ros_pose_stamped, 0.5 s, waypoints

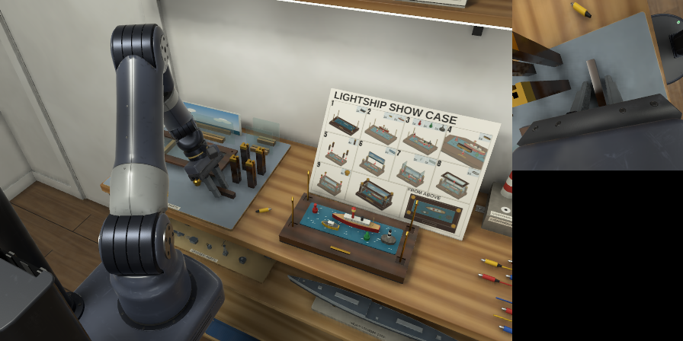R 458 102 26, -1 -44 -90, -100 2 0, 30. Base. Camera -265 -458 877, 65 39 -66, 47 -88 -6
pose: {position: {x: 0.4580, y: 0.1018, z: 0.0261}, orientation: {x: 0.682, y: -0.696, z: 0.157, w: 0.160}}
gripper: {position: 0.0297}
base: {forward: 0.0000, left: 0.0000, turn_left: 0.000}

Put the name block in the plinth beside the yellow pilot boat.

pose: {position: {x: 0.4584, y: 0.1020, z: 0.0266}, orientation: {x: 0.685, y: -0.693, z: 0.158, w: 0.159}}
gripper: {position: 0.0000}
